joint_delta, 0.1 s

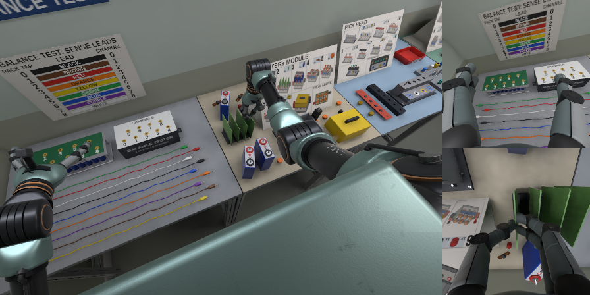R joints 38 14 53 11 -92 -98, 598 -367 122, -1 0 -100, 0 100 0, 0, tips 0 -7 144, 12 6 146, -12 5 146. L joints -13 17 136 0 -55 92, 530 282 348, 93 4 -37, -5 -97 -25, 126, tips 0 75 145, 12 -74 147, -12 -74 147. Torso joints 935. Base. Camera 116 -26 801, 47 -20 -86, -39 -92 0

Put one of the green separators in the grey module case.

R498504538502464505500t500528481i500476486m500476486 B500500500
